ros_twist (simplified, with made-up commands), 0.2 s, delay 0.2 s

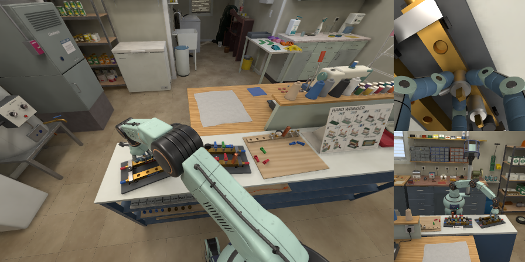R 481 456 60, 4 2 -100, 74 -67 2, 17, tips 0 -16 144, 15 8 145, -14 8 144. Base. Head -6 47. Camera 47 199 716, 68 -7 -73, -11 -99 0

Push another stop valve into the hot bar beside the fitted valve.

twist: {linear: {x: -0.001, y: -0.004, z: 0.065}, angular: {x: 0.00, y: 0.00, z: 0.00}}
gripper: {position: 0.026}
thumb: {thumb_x: 0.000, thumb_y: 0.000, thumb_z: 0.000}
index: {index_x: 0.000, index_y: 0.000, index_z: 0.000}
middle: {middle_x: 0.000, middle_y: 0.000, middle_z: 0.000}
cmd_vel: {linear: {x: 0.000, y: 0.000}, angular: {z: 0.00}}
head: {pan: 0.00, tilt: 0.00}
